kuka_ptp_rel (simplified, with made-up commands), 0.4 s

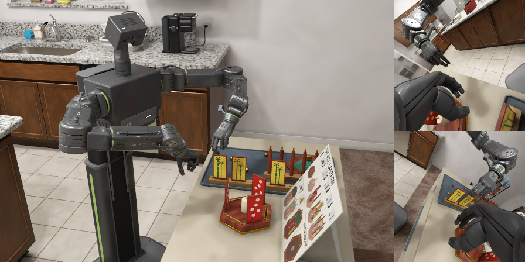R joints 101 46 -107 111 115 -47 -37, 442 -71 194, 0 1 -100, 0 100 1, 26, tips 13 20 104, 20 58 105, 5 59 105, -8 34 56, -18 33 50. L joints 86 56 -88 112 110 -60 -41, 442 128 196, 0 0 -100, 0 100 0, 26, tips 12 -20 104, 20 -59 106, 5 -59 105, -8 -34 56, -18 -33 50. Torso joints 769. Base. Camera 1334 -1045 979, -59 68 -43, 76 65 -2

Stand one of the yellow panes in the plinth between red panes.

R: PTP_REL {A1 0.05, A2 0.00, A3 -0.02, A4 0.09, A5 -0.06, A6 0.03, A7 0.11}
R: GRIP(26.5)
L: PTP_REL {A1 0.01, A2 0.08, A3 0.01, A4 0.09, A5 0.00, A6 0.01, A7 0.01}
L: GRIP(26.1)
SET_base({forward 26.0, left -17.6, turn_left 8.84})
